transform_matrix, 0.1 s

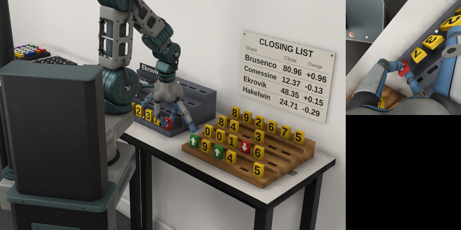R 432 -148 13, 10 0 -100, 81 -58 8, 9, tips 0 -13 157, 124 0 138, 0 14 159, -124 0 138. Base. Camera -1149 -449 764, 90 16 -41, 18 -98 1
matrix: 0.575 0.812 0.098 0.432 0.816 -0.578 0.000 -0.148 0.057 0.080 -0.995 0.013; gripper: 0.009; thumb: 0.000 -0.013 0.157; index: 0.124 0.000 0.138; middle: 0.000 0.014 0.159; ring: -0.124 0.000 0.138
base: 0.000 0.000 0.000

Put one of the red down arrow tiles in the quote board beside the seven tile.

matrix: 0.575 0.812 0.097 0.433 0.816 -0.578 -0.001 -0.148 0.056 0.080 -0.995 0.012; gripper: 0.010; thumb: 0.000 -0.015 0.157; middle: 0.000 0.016 0.159
